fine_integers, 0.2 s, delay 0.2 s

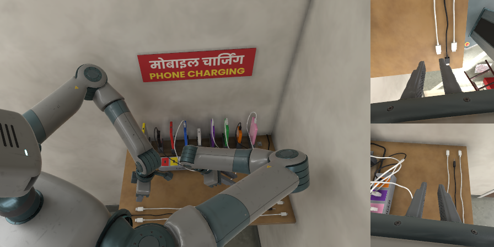R 539 -310 969, 28 -58 -76, -93 -36 -8, 26. L 351 29 955, -10 28 -96, -91 -41 -2, 32. Base. Camera -13 -384 1962, 59 29 -76, 38 -92 -6
53868,-30998,96892,21833,-15487,8602,2581,35097,2883,95465,-24762,15862,3495,3180,0,0,0

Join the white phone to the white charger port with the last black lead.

52786,-41724,91659,19826,-13421,10880,2528,30046,4737,91365,-22978,14808,6862,3180,2,2,0
